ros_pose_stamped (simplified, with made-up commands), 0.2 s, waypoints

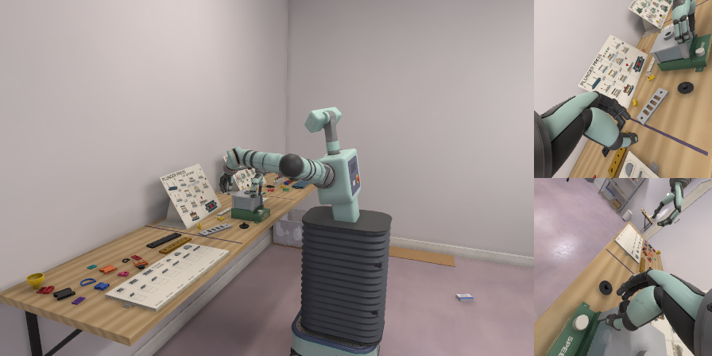R 463 55 153, 1 0 -100, 18 98 0, 35, tips 12 16 105, 20 63 105, 5 63 105. L 464 388 252, 1 0 -100, -88 48 -1, 23, tips 12 -22 105, 20 -57 105, 6 -57 105. Base. Camera -334 1812 687, 38 -90 -22, -92 -39 1
right_pose: {position: {x: 0.4630, y: 0.0550, z: 0.1526}, orientation: {x: 0.088, y: 0.996, z: 0.002, w: 0.003}}
right_gripper: {position: 0.0346}
right_thumb: {thumb_x: 0.0124, thumb_y: 0.0155, thumb_z: 0.1049}
right_index: {index_x: 0.0198, index_y: 0.0626, index_z: 0.1054}
right_middle: {middle_x: 0.0052, middle_y: 0.0628, middle_z: 0.1052}
left_pose: {position: {x: 0.4635, y: 0.3879, z: 0.2519}, orientation: {x: -0.511, y: 0.859, z: -0.002, w: 0.002}}
left_gripper: {position: 0.0227}
left_thumb: {thumb_x: 0.0121, thumb_y: -0.0217, thumb_z: 0.1048}
left_index: {index_x: 0.0197, index_y: -0.0569, index_z: 0.1049}
left_middle: {middle_x: 0.0057, middle_y: -0.0571, middle_z: 0.1051}
base: {forward: 0.0000, left: 0.0000, turn_left: 0.000}

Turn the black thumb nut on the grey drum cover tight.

right_pose: {position: {x: 0.5027, y: 0.0534, z: 0.1526}, orientation: {x: 0.072, y: 0.997, z: 0.001, w: 0.000}}
right_gripper: {position: 0.0332}
right_thumb: {thumb_x: 0.0134, thumb_y: 0.0167, thumb_z: 0.1047}
right_index: {index_x: 0.0197, index_y: 0.0624, index_z: 0.1054}
right_middle: {middle_x: 0.0055, middle_y: 0.0618, middle_z: 0.1053}
left_pose: {position: {x: 0.4650, y: 0.3880, z: 0.2512}, orientation: {x: -0.511, y: 0.859, z: -0.002, w: 0.001}}
left_gripper: {position: 0.0226}
left_thumb: {thumb_x: 0.0122, thumb_y: -0.0215, thumb_z: 0.1048}
left_middle: {middle_x: 0.0057, middle_y: -0.0570, middle_z: 0.1051}
base: {forward: 0.0000, left: 0.0001, turn_left: 0.000}
